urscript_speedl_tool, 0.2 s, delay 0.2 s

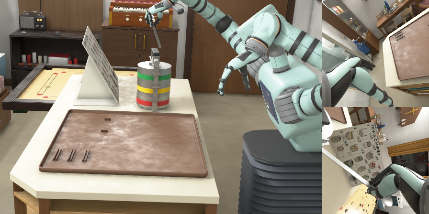R -23 328 2094, -13 88 46, -98 -5 -18, 6, tips 13 27 105, 21 44 106, 5 47 105. L 227 373 1266, 0 100 0, 86 0 52, 81, tips 13 10 103, 18 -89 104, 3 -90 105. Base. Camera 640, 2 33 95, 100 -5 0

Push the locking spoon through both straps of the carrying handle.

speedl(in_tool([0.014, -0.004, 0.024, 0.00, 0.00, 0.00]), a=5) # right
rq_move(255) # right
set_thumb([0.000, 0.000, 0.000]) # right
set_index([0.000, 0.000, 0.000]) # right
set_middle([0.000, 0.000, 0.000]) # right
speedl(in_tool([0.000, 0.000, 0.000, 0.00, 0.00, 0.00]), a=5) # left
rq_move(0) # left
set_thumb([0.000, 0.000, 0.000]) # left
set_index([0.000, 0.000, 0.000]) # left
set_middle([0.000, 0.000, 0.000]) # left
set_base([0.000, 0.000, 0.00])
